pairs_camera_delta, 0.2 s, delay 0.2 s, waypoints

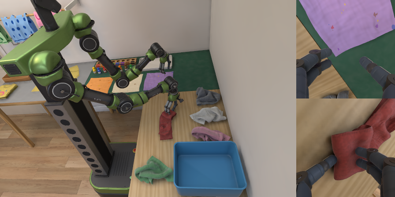R 161 91 1423, -16 91 38, -68 18 -71, 33, tips 0 -24 144, 12 26 146, -12 26 146. L 144 -231 1593, 17 73 66, 63 -60 50, 49, tips 0 34 145, 12 -32 147, -12 -33 147. Base. Camera 1062, -17 -73 -66

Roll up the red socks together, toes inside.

R: position x=-4 y=+8 z=-1 rotation rx=-0.7 ry=-0.4 rz=+0.6 grip=-8 thumb thumb_x=+0 thumb_y=+4 thumb_z=+0 index index_x=+0 index_y=-5 index_z=+0 middle middle_x=+0 middle_y=-5 middle_z=+0 | L: position x=+0 y=-1 z=+0 rotation rx=+0.2 ry=+0.2 rz=+0.0 grip=-1 thumb thumb_x=+0 thumb_y=+0 thumb_z=+0 index index_x=+0 index_y=+0 index_z=+0 middle middle_x=+0 middle_y=+1 middle_z=+0 | base forward=+0 left=-1 turn_left=+0.0
